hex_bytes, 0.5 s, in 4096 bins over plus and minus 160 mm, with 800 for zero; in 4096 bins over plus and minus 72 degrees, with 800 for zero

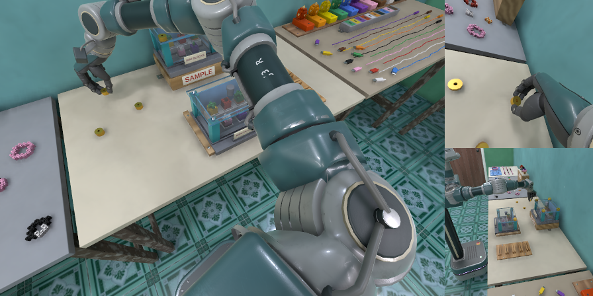R -380 401 485, 2 100 0, -99 2 11, 17, tips 15 30 124, 24 62 125, 6 61 126, -10 40 61, -21 40 55. Base. Head -41 57. Camera 454, 0 84 54, 100 0 0

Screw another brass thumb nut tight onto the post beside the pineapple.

8A63966908527ED5E6FB28008008008008008008008008008028057D97F880C7E1800800800800800
